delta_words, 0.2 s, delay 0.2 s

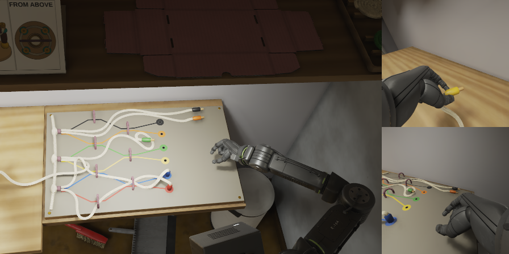R 266 1318 785, -57 82 -9, -16 0 99, 13, tips 13 22 105, 13 57 106, 6 36 62, -8 33 55, -18 33 50. L -446 1263 677, 21 81 55, 93 0 -36, 5, tips 14 -27 105, 13 -50 105, 6 -38 53, -8 -36 47, -18 -35 43. Base. Camera 1385, 12 82 56, 99 -14 0

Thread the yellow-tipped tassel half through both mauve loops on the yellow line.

R left 104 up 27 near 11 tipaway 0 open 1t500500500i500500500m500500500r500500500l500500500 L right 77 down 57 away 12 cw 18 close 5t501493498i501506498m500501502r500501501l500501501 B500500500
